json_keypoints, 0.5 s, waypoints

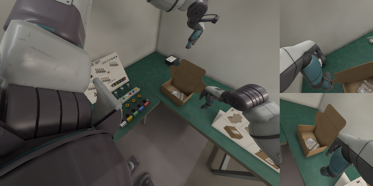R 621 30 1002, 0 0 -100, 80 59 0, 28, tips 21 24 154, 22 91 155, 8 55 93. L 788 308 1201, -1 1 -100, -99 -14 1, 28, tips 24 -25 133, 25 -92 135, 8 -54 93. Base. Camera 110 56 1514, 40 45 -80, 75 -66 0
{"right": {"points": [620.9, 29.7, 1121.8, 601.3, 15.3, 1001.8, 640.1, 44.0, 1001.7], "thumb": [21.2, 24.1, 153.7], "index": [22.0, 90.9, 154.9], "middle": [8.3, 54.7, 92.8]}, "left": {"points": [788.6, 306.6, 1321.5, 763.8, 304.3, 1201.7, 811.3, 310.8, 1201.3], "thumb": [24.3, -24.6, 133.2], "index": [24.7, -91.6, 135.3], "middle": [8.3, -54.4, 93.1]}, "base": [0.0, 0.0, 0.000]}

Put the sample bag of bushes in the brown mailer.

{"right": {"points": [613.3, 36.8, 1122.4, 593.9, 22.4, 1002.4, 632.4, 51.3, 1002.4], "thumb": [21.1, 23.5, 153.7], "index": [21.8, 91.8, 154.9], "middle": [8.2, 54.9, 93.1]}, "left": {"points": [788.6, 305.9, 1321.5, 763.7, 303.7, 1201.7, 811.3, 310.2, 1201.4], "thumb": [24.3, -24.6, 133.1], "middle": [8.3, -54.4, 93.4]}, "base": [4.6, 0.0, -0.010]}
